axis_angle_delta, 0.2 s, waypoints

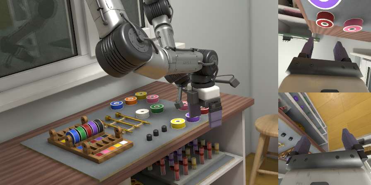R 329 -118 147, 0 0 -100, 64 -77 1, 94. L 266 260 101, 37 62 -69, -86 51 0, 60. Camera 453 -1286 628, -25 92 -31, 97 23 -10

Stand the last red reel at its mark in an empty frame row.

right position: 0.0 0.0 0.0; rotation: 0.05 0.03 -1.00 0.4
left position: 1.2 0.8 -1.7; rotation: 0.75 -0.60 -0.29 0.8
